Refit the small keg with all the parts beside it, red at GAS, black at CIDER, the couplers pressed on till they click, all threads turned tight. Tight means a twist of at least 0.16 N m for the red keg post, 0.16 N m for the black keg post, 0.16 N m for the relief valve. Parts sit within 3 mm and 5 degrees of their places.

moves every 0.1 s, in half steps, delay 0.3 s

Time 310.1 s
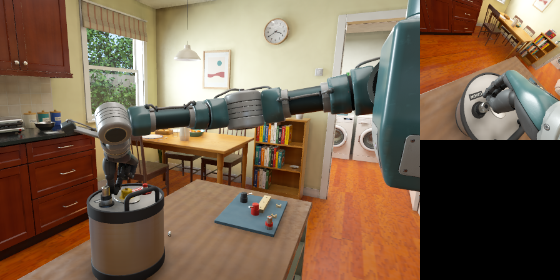C512 R438569419486599499495500600000t514546620i524549625m505548624r490544554l478543549e524515423

Rt501492501m500503501r500500502
Rm499503501l500500501
R497500489
R499496490t501492502
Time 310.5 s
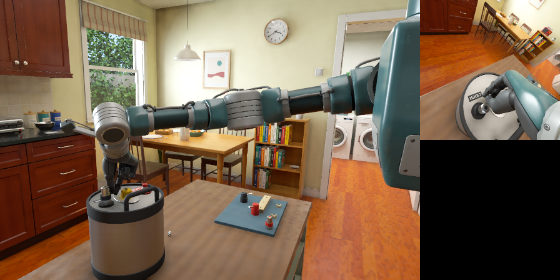C512 R438569419486599500498500600000t514545620i525550625m505548624r490542559l479540554e523515422

R499490490r500499500
R499482490i500499500e497486498
R499474490m500501501e496478500
R501468491e496480500
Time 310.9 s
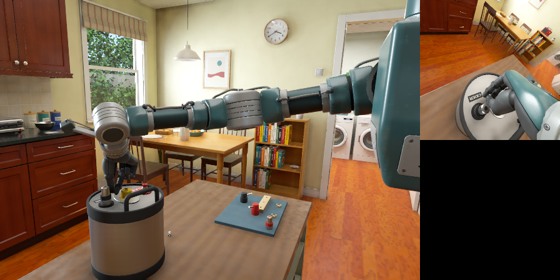C512 R438569419486599500498500600000t514545619i524550625m504550625r490542560l478540555e523515423

R503466495t501501500i499496498m500497498
R503468499t501508498i498494497m500494496r500501499l500500499
R501476498500496500500t501506499i499498499m501497498l501500500
R501488491500486500500t500493502i501510502m501510502r500500502l501500502
